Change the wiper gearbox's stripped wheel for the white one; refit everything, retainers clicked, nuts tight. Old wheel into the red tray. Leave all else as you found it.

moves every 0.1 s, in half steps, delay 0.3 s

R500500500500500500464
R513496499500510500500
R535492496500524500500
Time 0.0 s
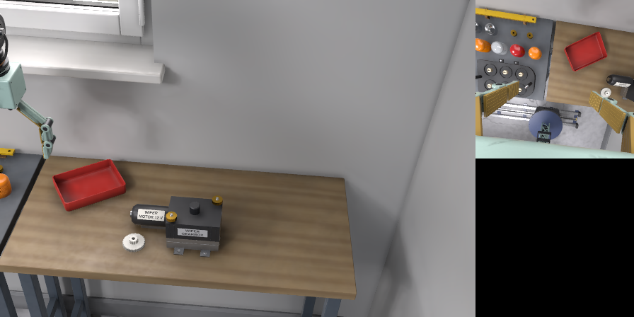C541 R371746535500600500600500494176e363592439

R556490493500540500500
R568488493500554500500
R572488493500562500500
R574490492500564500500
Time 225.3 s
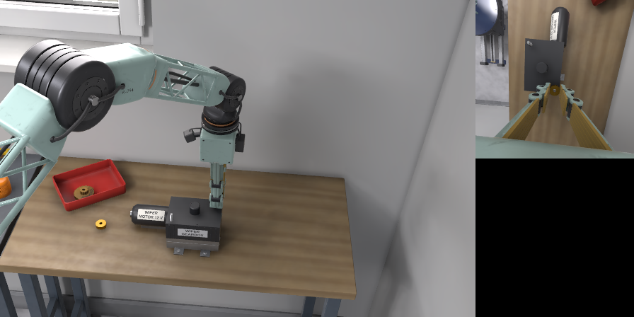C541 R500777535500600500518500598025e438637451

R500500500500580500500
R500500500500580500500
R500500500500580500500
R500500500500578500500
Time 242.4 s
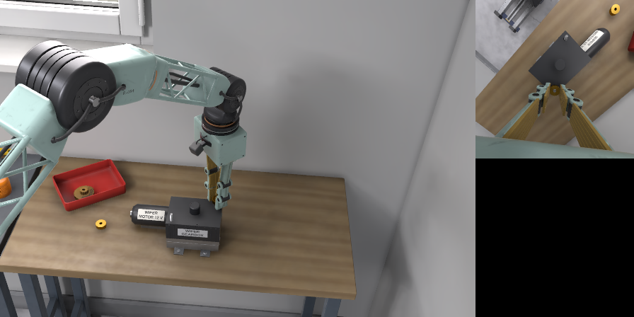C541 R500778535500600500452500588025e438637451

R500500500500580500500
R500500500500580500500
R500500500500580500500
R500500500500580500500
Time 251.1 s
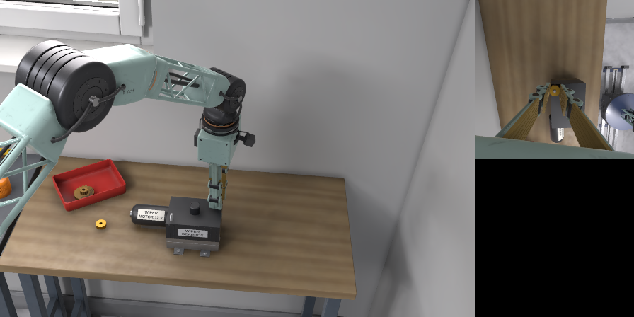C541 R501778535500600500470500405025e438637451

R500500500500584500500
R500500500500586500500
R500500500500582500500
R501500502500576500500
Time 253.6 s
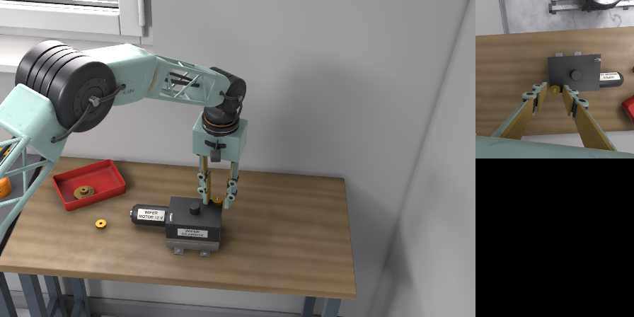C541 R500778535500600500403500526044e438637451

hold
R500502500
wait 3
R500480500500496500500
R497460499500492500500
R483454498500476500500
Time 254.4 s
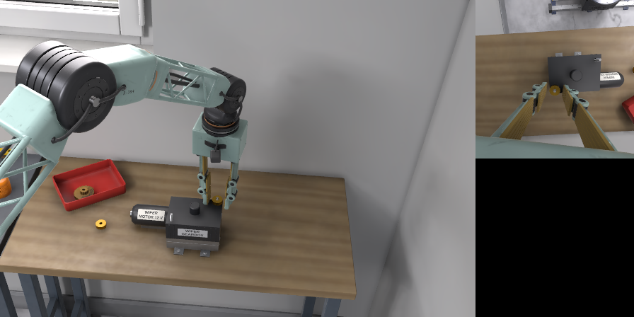C541 R500778535500600500403500526044e438638451

R465466499500458500500
R444482500500444500500
R432492498498436501500
R430502499498432501500
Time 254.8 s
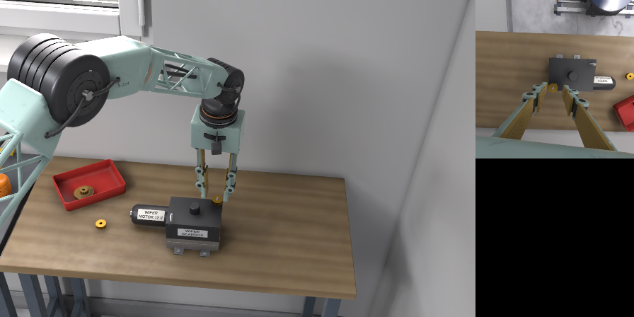C541 R498771535500600501401500512044e436633450

R431506496498432501500
R432510498498434501500
R430512499498434501500
R430514499498432501500
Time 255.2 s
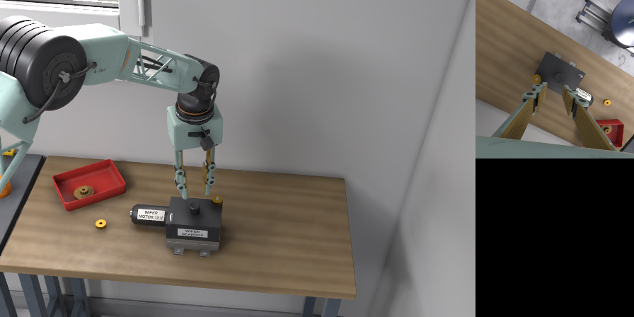C541 R484769534500600500407501464044e428626449

R432514498499434503500
R432516498499434503500
R432518498499434503500
R432520498498434501500
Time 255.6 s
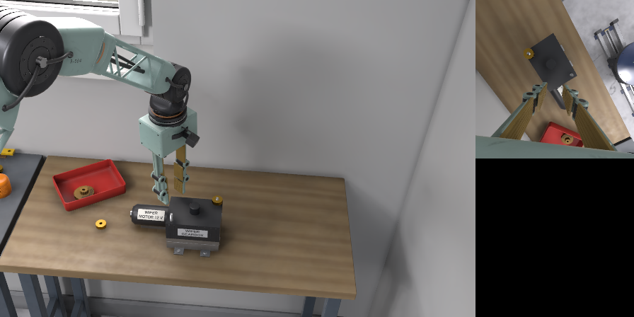C541 R468772534501600500437501422044e420621450

R434520497498434501500
R434522497499432503500
R434522497499432503500
R435524498499434503500
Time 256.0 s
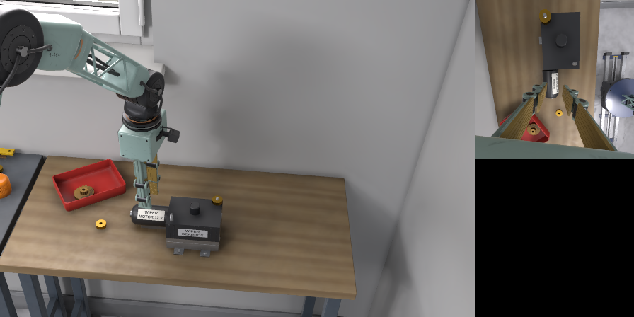C541 R454776533501600500483500401044e412618451

R435526498499434503500
R437530499501434502500
R437532499500434500500
R441536497498436501500
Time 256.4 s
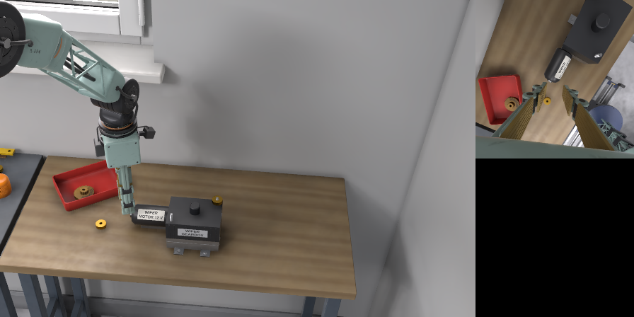C541 R441781533501600500528500404044e405616453

R448540498499440503500
R466538497499456503500
R481530499501474502500
R493518500501490502500
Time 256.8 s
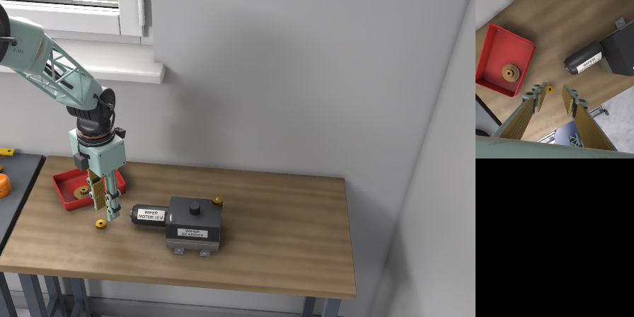C541 R426789532501600500575499434044e398617457

R498508501
R500500500
hold
R500500500500500500500
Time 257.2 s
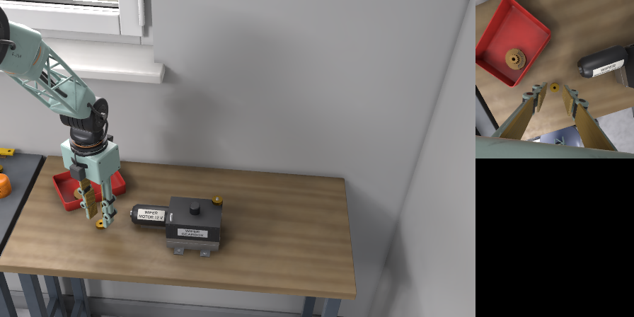C541 R422795532500600500586500448044e396620460

hold
R500504500
R502516499
R500528500
R500530500
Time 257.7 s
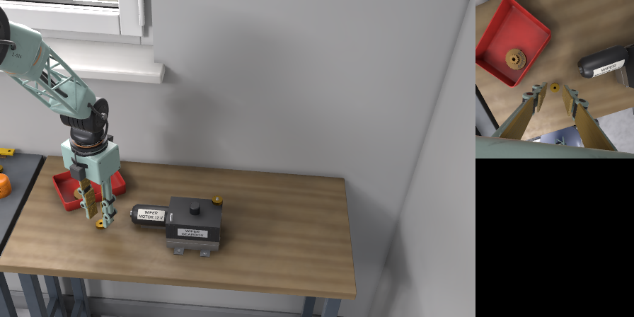C541 R422795532500600500585500448044e397620460

R499524498
R500516500
R500508500
hold
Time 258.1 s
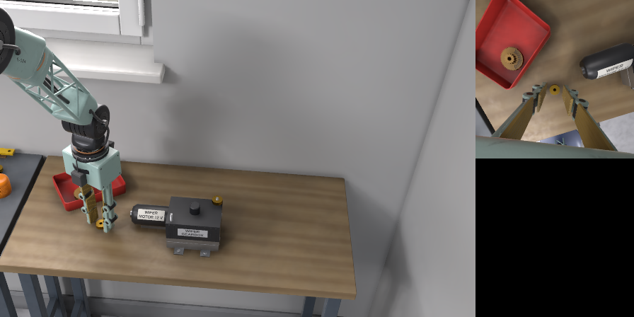C541 R422800532500600500585500448044e397623462

R500500500500500500460
R500500500500500500460
R500500500500500500460
R500498500500500500464
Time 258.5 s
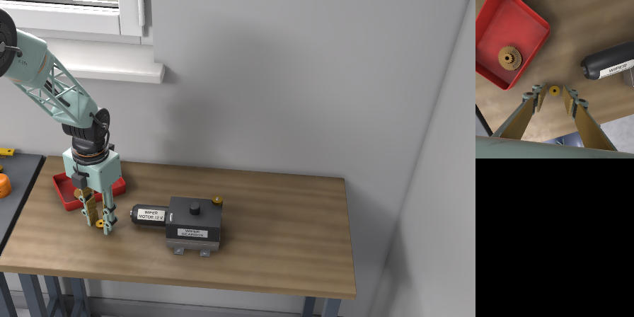C541 R422802532500600500585500448044e398624463

R500500500
R500500500
hold
hold
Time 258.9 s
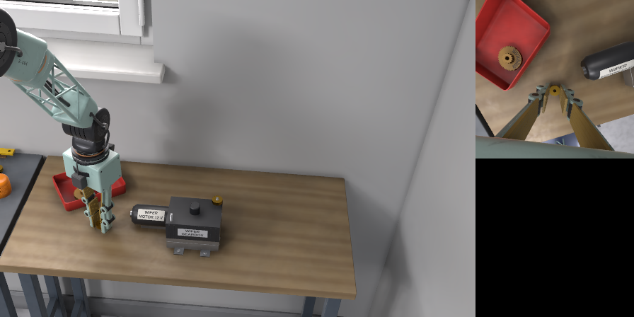C541 R422802532500600500585500448026e398624463

hold
R502480499500492500500
R506462499500482500500
R516452495500464500500
R526454492500444500500
R533454490498434501500
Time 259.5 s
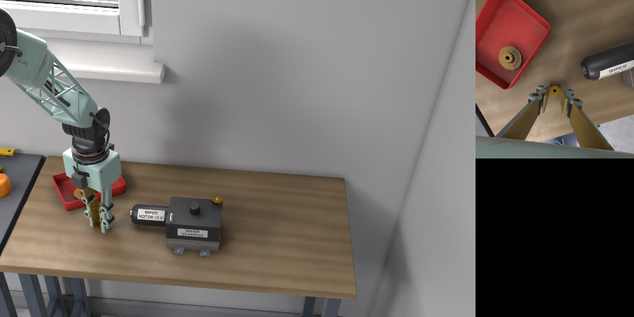C541 R422801532500600500587500450026e398623462

R536456491498430501500
R538462490498430501500
R540462489500430500500
R541464490501428497500
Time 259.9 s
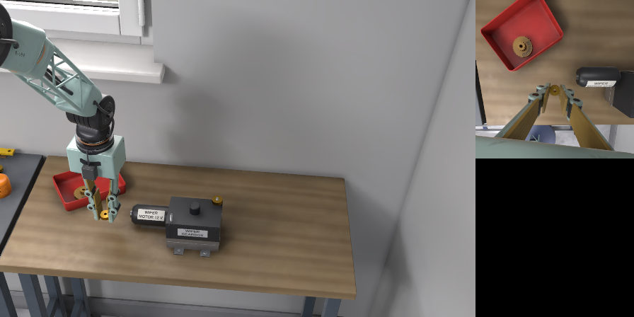C541 R427790531500600501599500486026e399617457

R542464489499428498500
R544464488499428498500
R544468488500428500500
R546470487500428500500
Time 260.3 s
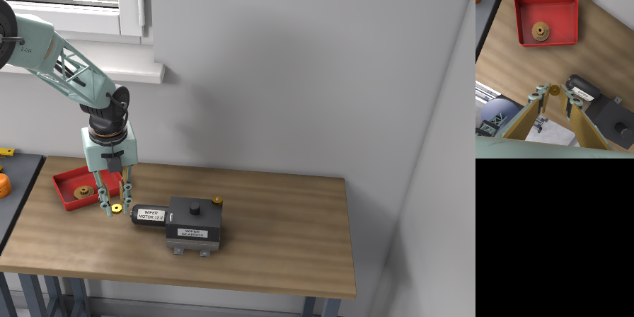C541 R436782528500600501592500539026e403613452

R546470487499428498500
R546470487499430498500
R548472486499430498500
R549476485500428500500
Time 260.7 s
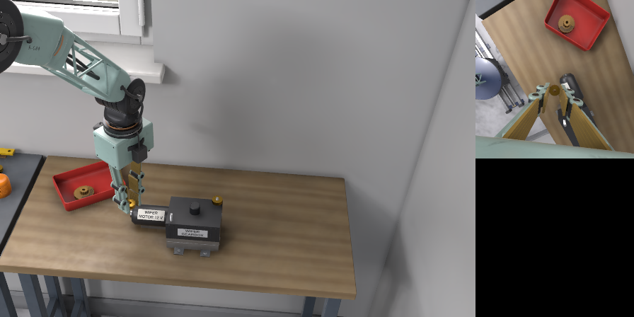C541 R445774526499600500557500582026e407610447

R549478485500428500500
R550484487500428500500
R552488486501430497500
R552504486501432497500
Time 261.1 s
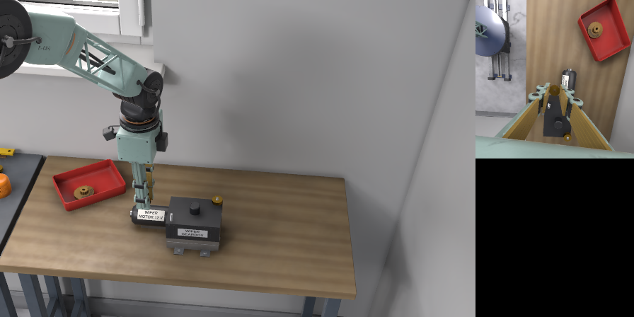C541 R456768523499600500506500600026e412609443

R545516486499436498500
R532528491499452498500
R514530496502472499500
R504520500501488497500
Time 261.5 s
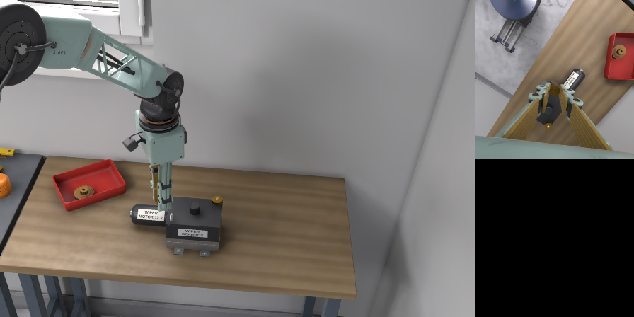C541 R467766520499600500454500589026e418610440

R500508500
hold
R500500500500500500500
hold
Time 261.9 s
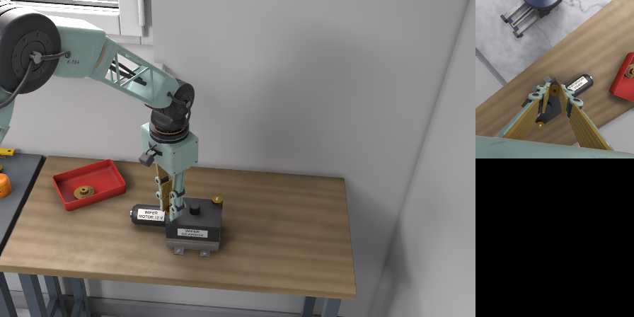C541 R471772518499600500434500575026e421613442

hold
hold
R500502500
R500504500
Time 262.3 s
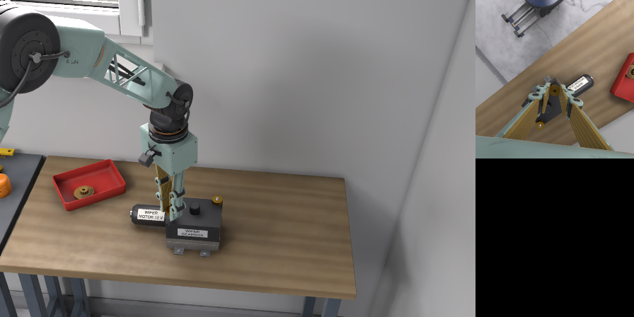C541 R471772518500600500433500574026e421613442

R500508500
R500508500
R500510500
R500510500
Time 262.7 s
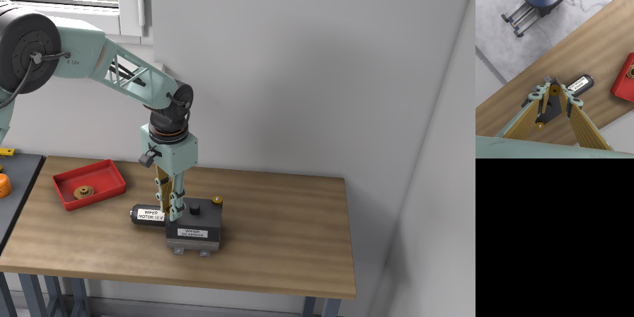C541 R471773518500600500433500575026e421613442

R500510500
R500510500
R500510500
R500510500
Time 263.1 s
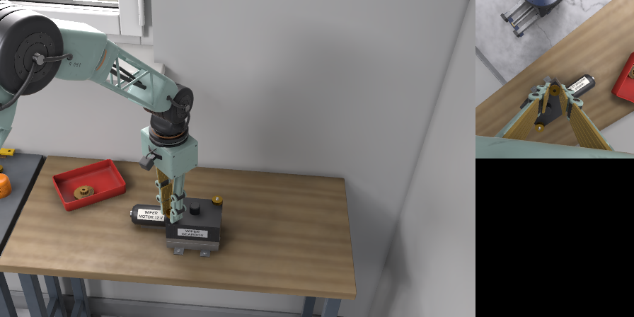C541 R471775519500600500433500575026e422614443

hold
R500502500
hold
hold
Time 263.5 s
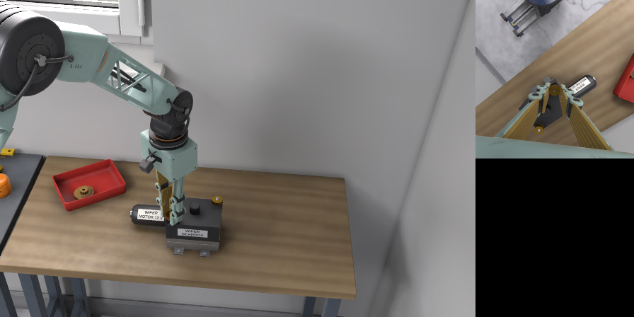C541 R471777519500600500433500574026e422615443

R500502500500534500500
R500502500500568500500
R500502500500578500500
R500502500500578500500
R500502500500580500500
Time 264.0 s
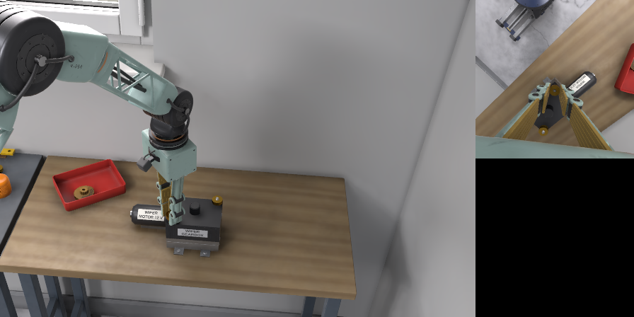C541 R471777519500600500448500585026e422615443

R500502500500580500500
R500502500500578500500
R500502500500580500500
R500502500500580500500
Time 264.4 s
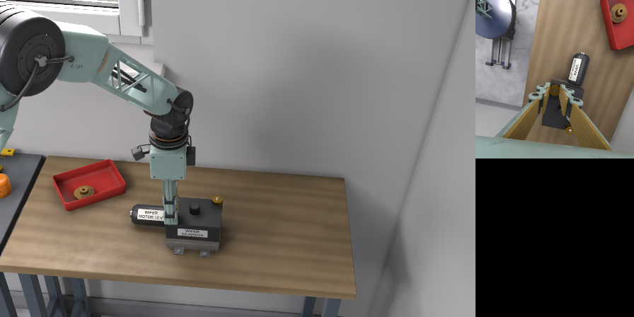C541 R471777519500600500506500600026e422615443

R500502500500580500500
R500502500500578500500
R500502500500578500500
R500502500500580500500
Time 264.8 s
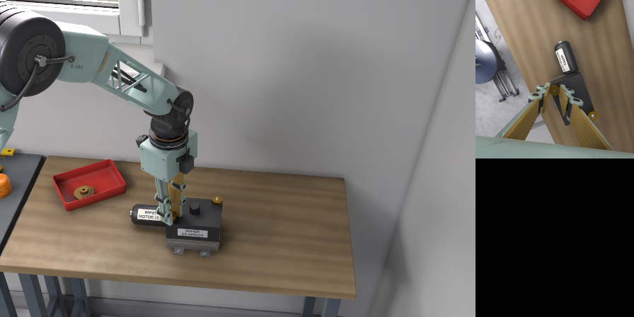C541 R471777519500600500556500583026e422616443

R500504500500580500500
R500504500500580500500
R500504500500578500500
R500504500500578500500
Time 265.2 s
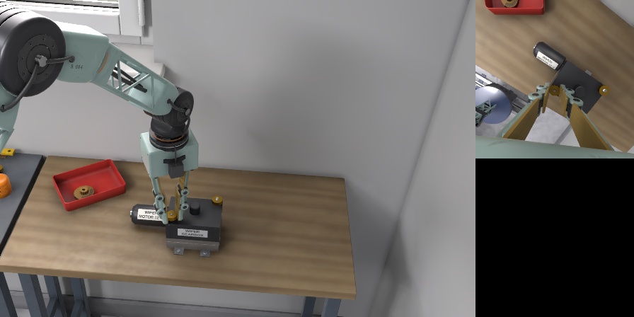C541 R471777519500600500596500529026e423616443

R500504500500578500500
R500504500500580500500
R500504500500580500500
R500504500500580500500
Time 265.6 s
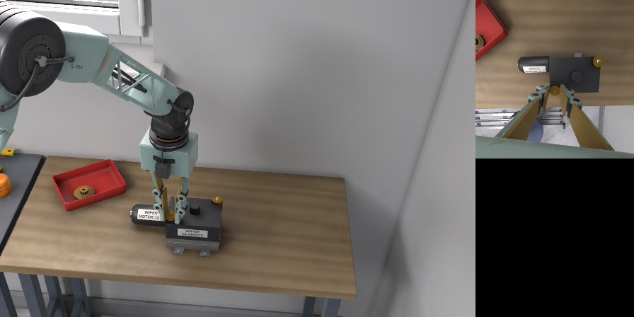C541 R471777519500600500595500470026e423615443

R500504500500580500500
R500504500500578500500
R500504500500578500500
R500504500500580500500
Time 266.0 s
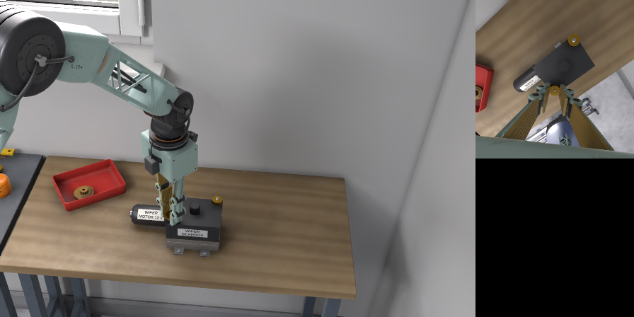C541 R471777519500600500560500420026e423615443

R500504500500580500500
R500504500500578500500
R500504500500580500500
R500504500500580500500
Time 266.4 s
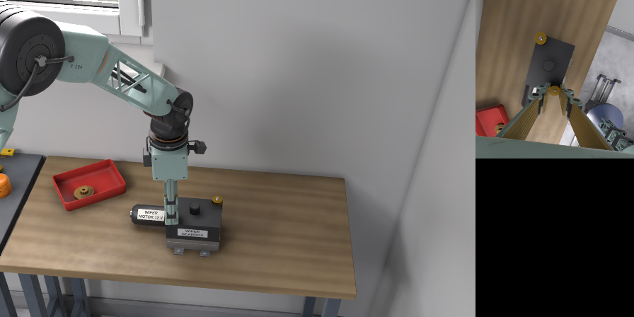C541 R471777519500600500504500400026e422615443

R500504500500578500500
R500504500500578500500
R500504500500580500500
R500504500500580500500
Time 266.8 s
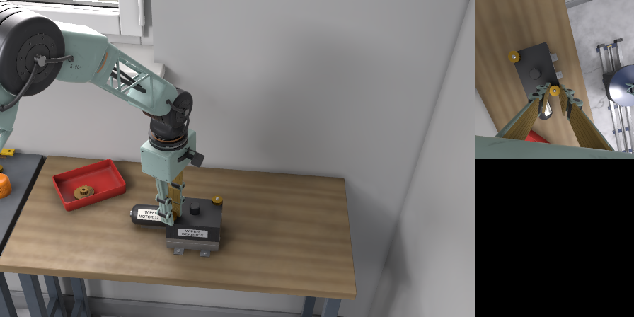C541 R471777519500600500446500416026e422615443

R500504500500578500500
R500504500500578500500
R500506500501580502500
R500506500500580500500
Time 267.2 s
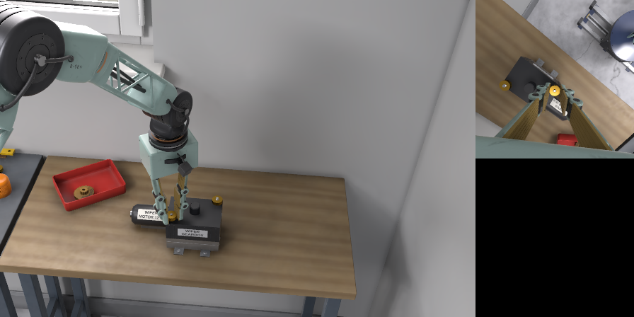C541 R471777519501600500408500462026e422615443

R500506500500570500510
R500506500500538500500
hold
R500502500500500500500
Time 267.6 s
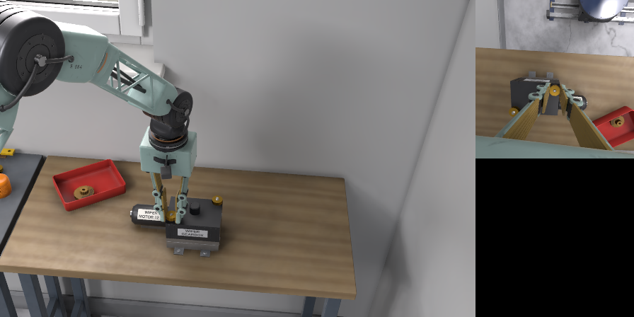C541 R471777519500600500402500521026e422615443

hold
hold
hold
R500500500500466500500
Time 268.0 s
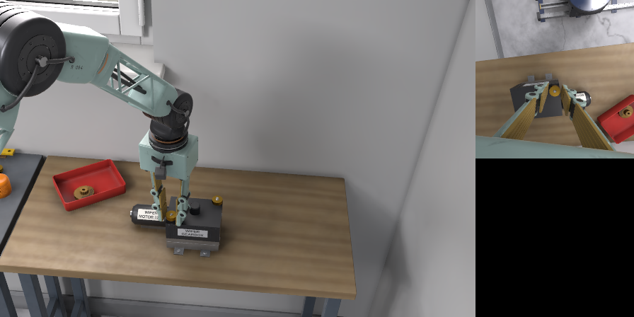C541 R471778518500600500405500531036e423616444

R500500500500432500500
R500500500500420500500
R500500500500420500500
R500500500498422501500
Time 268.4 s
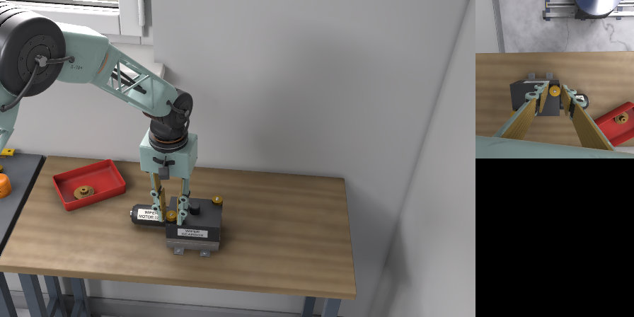C541 R471778518500600500401500514036e422616443

R500500500498422501500
R500500500500420500500
R500498500500420500500
R500498500500422500500
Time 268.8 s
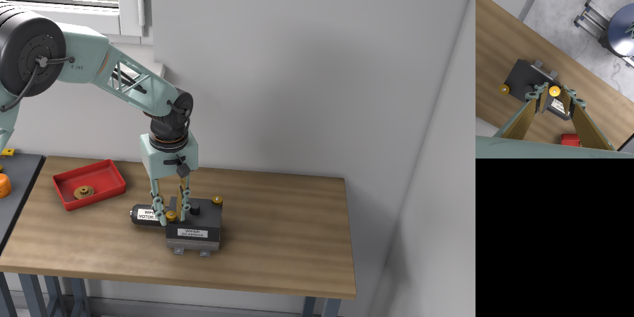C541 R471778518500600500411500455036e423616444

R501500502500422500500
R500500500500420500500
R500500500500420500500
R500500500500420500500
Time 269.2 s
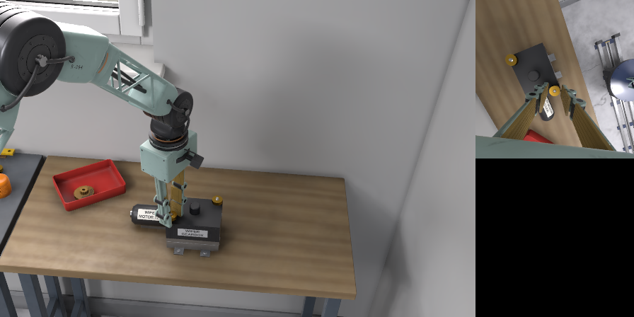C541 R471777518500600500453500412036e422616444

R500500500500422500500
R500500500500422500500
R500500500500420500500
R500500500500420500500
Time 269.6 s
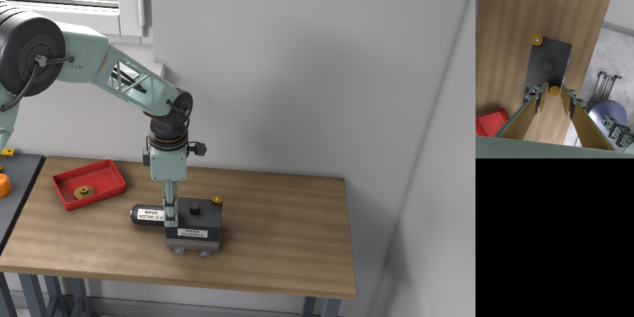C541 R471777519500600500512500401036e422616444

R500500500500422500500
R500500500500422500500
R500500500500422500500
R500500500500420500500
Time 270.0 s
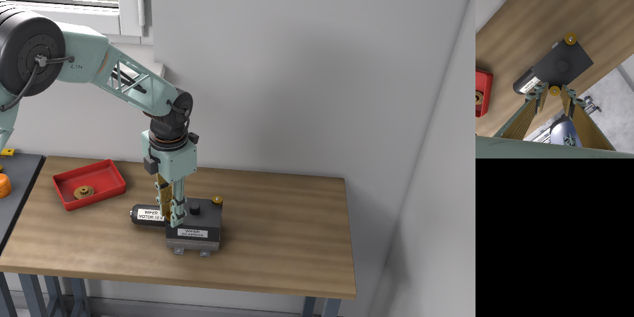C541 R471777519500600500567500426036e422616443

R500500500500420500500
R500500500500422500500
R500500500500422500500
R500498500500420500500
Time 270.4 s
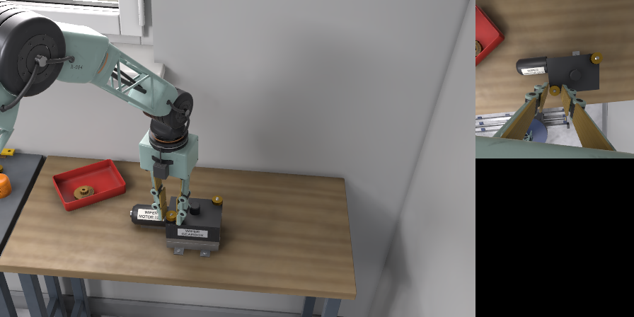C541 R471777519500600500597500478036e423615443

R500498500500422500500
R500500500500422500500
R500500500500420500500
R500500500500420500500
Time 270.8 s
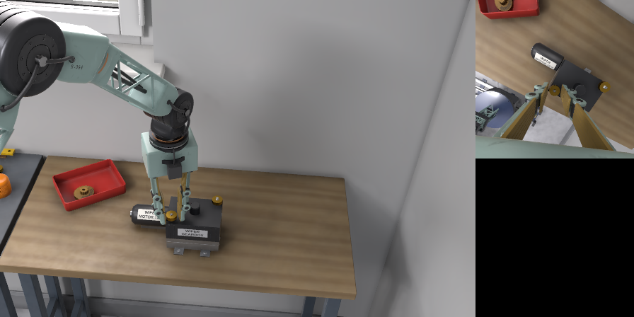C541 R471777519500600500593500537036e423615443

R500500500500422500500
R500500500500422500500
R500500500500420500500
R500500500500420500500
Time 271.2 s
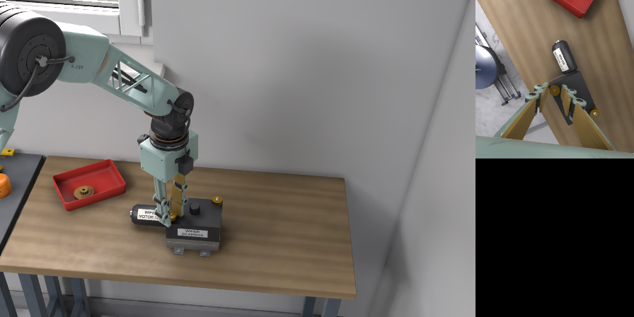C541 R471777519500600500555500584036e423616443

R500500500500420500500
R500500500500422500500
R500498500500422500500
R500500500500422500500
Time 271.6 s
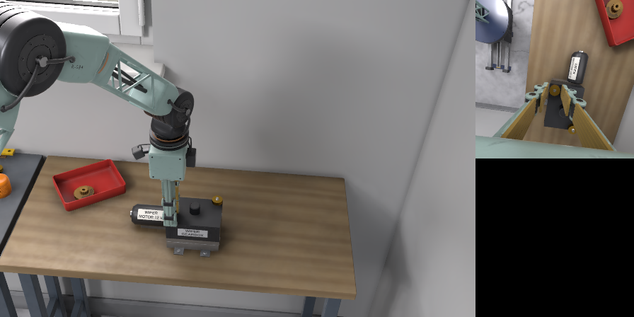C541 R471777519500600500497500600036e423616443

R500500500500432500464
R500500500500460500500
R500500500500486500500
hold
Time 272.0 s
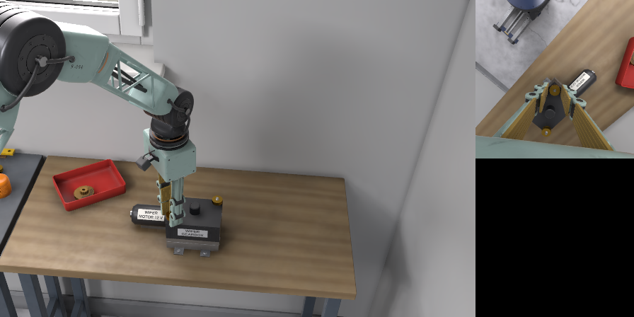C541 R471777519500600500442500581036e423616444

hold
hold
hold
R500500500500534500500
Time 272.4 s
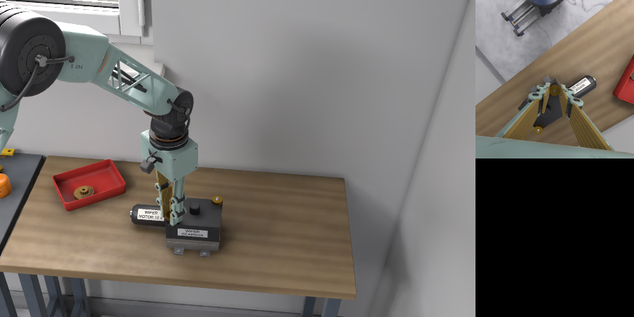C541 R471777519500600500432500573026e422616444

R500500500500568500500
R500500500500580500500
R500500500500580500500
R500500500500580500500
R500500500500580500500
